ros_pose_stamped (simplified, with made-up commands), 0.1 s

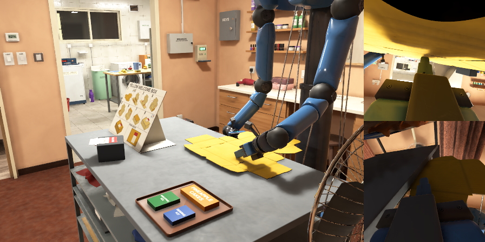R 297 -97 826, 34 94 7, -94 34 -1, 0. L 512 73 861, 2 -84 -54, 100 3 0, 0. Base. Camera 1306 894 1316, -52 -81 -26, -84 54 -3
right_pose: {position: {x: 0.2970, y: -0.0965, z: 0.8255}, orientation: {x: -0.395, y: 0.556, z: 0.419, w: 0.600}}
right_gripper: {position: 0.0000}
left_pose: {position: {x: 0.5117, y: 0.0734, z: 0.8612}, orientation: {x: 0.613, y: 0.628, z: -0.333, w: 0.344}}
left_gripper: {position: 0.0000}
base: {forward: 0.0000, left: 0.0000, turn_left: 0.000}

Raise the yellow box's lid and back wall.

right_pose: {position: {x: 0.2987, y: -0.0974, z: 0.8440}, orientation: {x: -0.393, y: 0.555, z: 0.425, w: 0.597}}
right_gripper: {position: 0.0001}
left_pose: {position: {x: 0.5114, y: 0.0734, z: 0.8522}, orientation: {x: 0.615, y: 0.627, z: -0.333, w: 0.343}}
left_gripper: {position: 0.0001}
base: {forward: 0.0001, left: 0.0000, turn_left: 0.000}
